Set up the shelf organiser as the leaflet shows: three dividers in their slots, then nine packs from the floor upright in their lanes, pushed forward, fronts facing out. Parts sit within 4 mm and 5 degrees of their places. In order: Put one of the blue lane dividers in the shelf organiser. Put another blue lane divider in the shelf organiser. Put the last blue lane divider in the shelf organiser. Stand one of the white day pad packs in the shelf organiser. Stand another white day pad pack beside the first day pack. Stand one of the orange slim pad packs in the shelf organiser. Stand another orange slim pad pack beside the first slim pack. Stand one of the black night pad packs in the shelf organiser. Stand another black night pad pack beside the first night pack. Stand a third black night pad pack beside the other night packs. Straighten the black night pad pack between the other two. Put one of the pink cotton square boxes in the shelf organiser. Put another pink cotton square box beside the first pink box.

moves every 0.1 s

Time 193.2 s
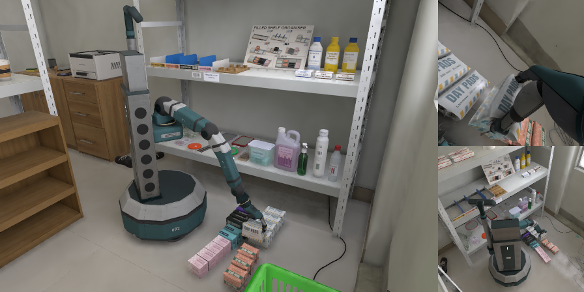C523 R552763585499600498584500446095t515487621i521596626m504599625e489636624

R500487500t500505502e498489501
Rt500503501i500496500m500496500
Rt499501500i500497500
R500499500t499500500
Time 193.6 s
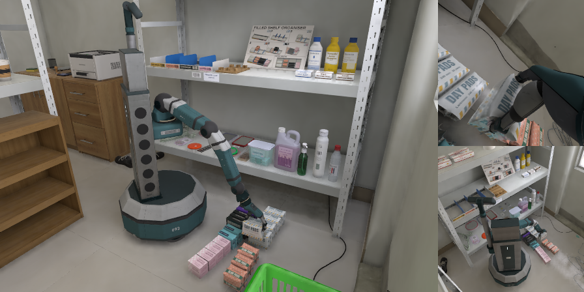C523 R552762585499600498584500446096t516486621i521597625m504599625e488634624

Rt499500500i500498500
Rt499500500m500497500
hold
Rt499501500
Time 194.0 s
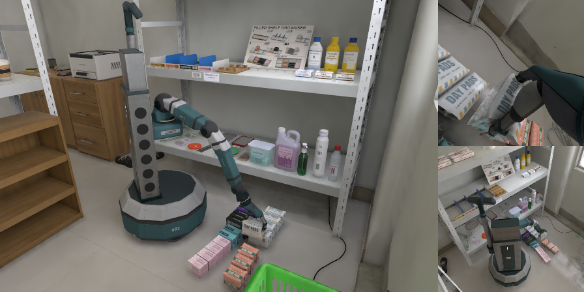C523 R552761585499600498584500446096t516483620i521598625m504600625e488633624

R500498500i501498501
R499490500
R498479501t499502501
R495463503499500499500
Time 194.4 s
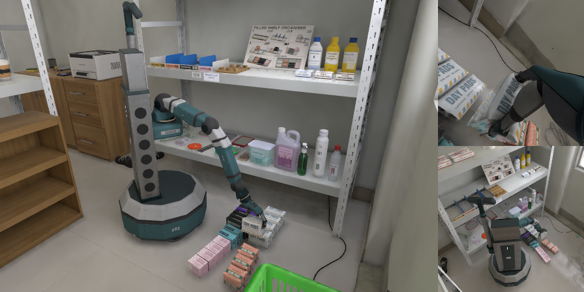C523 R551755585499600498584499446096t516481620i521599625m504600625e489628623

R492450506
R487440509499500498500
R483437512499500498500
R479436515498500497500
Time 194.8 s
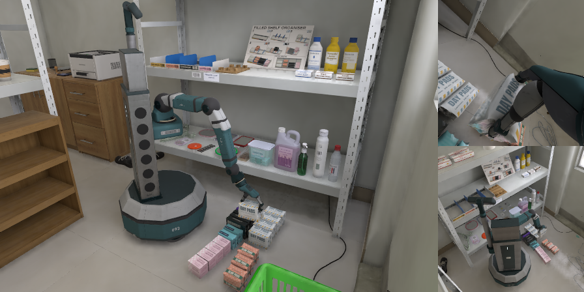C523 R545730589503600495584495446096t516481620i521598625m504600625e491601622

R477436517497500496500
R477436519497499496500
R479435520497499496500
R483434520497499496500
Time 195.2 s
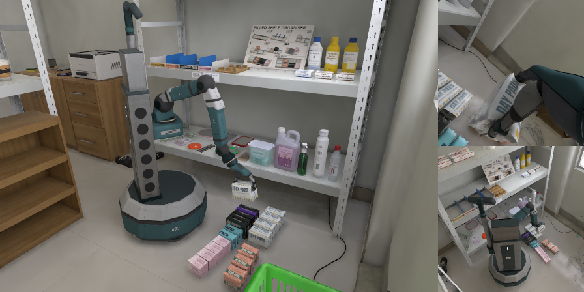C523 R536702597511599490584485448096t516481620i521598625m504600625e485573627

R487434521497498496500
R492435521498497497500
R495436520499497498500
R498437520500497499500
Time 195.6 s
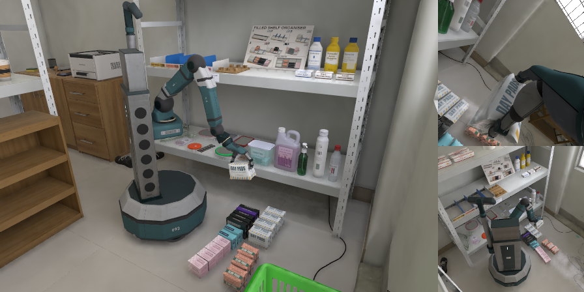C523 R533675605516598487585480451096t516481620i521598625m504600625e473549637

R500436520500496500500
R502436520500496500500
R503436520500496500500
R504436521500496500500
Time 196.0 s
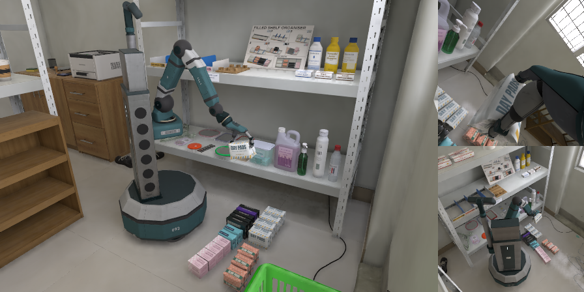C523 R533648613517598488588479457096t516481620i521598625m504600625e455532651

R505436521500495501500
R507436521501495501500
R507435520501495500500
R507435521500495500500
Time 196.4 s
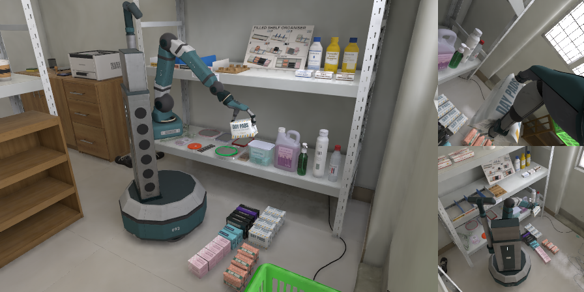C523 R535621622518598489590479463096t516481620i521598625m504600625e435524663

R508436522500495500500
R509437523501495500500
R509438524501494501500
R509438526500494501500
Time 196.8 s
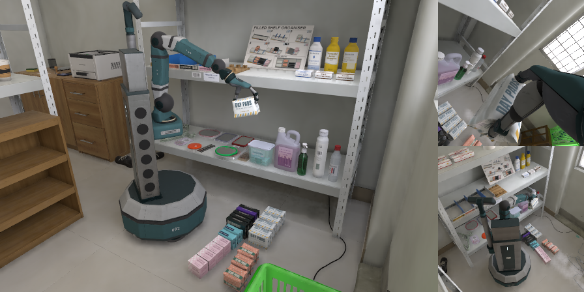C523 R539594631518598491593480470096t516481620i521598625m504600625e422523669

R510438528500493501500
R511439532501492502500
R513440536502492503500
R514443541502491505500
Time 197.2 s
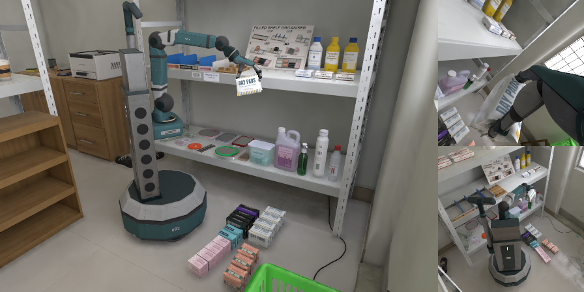C523 R543568645515599494597484481096t516481620i521598625m504600625e419523670

R515449546501489506500
R517457554501488506500
R518465560501487506500
R519476565501486506500
